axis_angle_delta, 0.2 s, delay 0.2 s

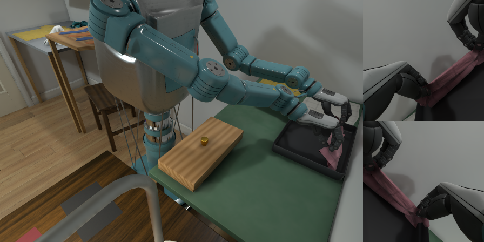R 684 32 71, 50 -6 -87, 86 -8 50, 0, tips 14 40 125, 20 53 126, 4 53 126. L 705 192 71, 50 -7 -87, -86 11 -50, 0, tips 15 -39 125, 20 -53 126, 3 -50 126. Base. Camera 554 -647 552, -43 67 -60, 84 54 -1

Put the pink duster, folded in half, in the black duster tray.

right position: -3.0 0.3 -2.2; rotation: -0.30 0.52 -0.80 0.1; thumb: 0.3 2.4 -1.0; index: -0.1 -1.6 -0.7; middle: 0.1 -0.8 -0.4
left position: -3.0 0.4 -2.2; rotation: 0.95 0.17 -0.25 0.1; thumb: 0.2 -2.3 -1.0; index: 0.0 1.4 -0.6; middle: 0.1 0.7 -0.4
base: 0.0 0.0 0.0
